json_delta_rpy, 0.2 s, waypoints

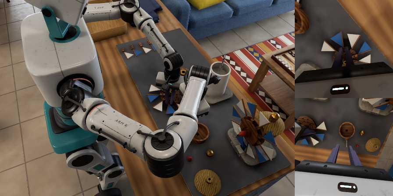R 410 -301 980, 0 0 -100, 0 -100 0, 38. L 431 -106 859, 0 -1 -100, -79 61 0, 11. Base. Camera 78 -693 1770, 23 56 -79, 92 -38 -1

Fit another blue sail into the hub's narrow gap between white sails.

{"right": {"position": {"x": 0.3, "y": -0.4, "z": -0.1}, "rotation": {"roll": 0.1, "pitch": -0.8, "yaw": 0.0}}, "left": {"position": {"x": -0.4, "y": -0.3, "z": -1.9}, "rotation": {"roll": 0.5, "pitch": 0.1, "yaw": 0.1}, "grip": 0.00}, "base": {"forward": -0.5, "left": 0.0, "turn_left": 0.0}}
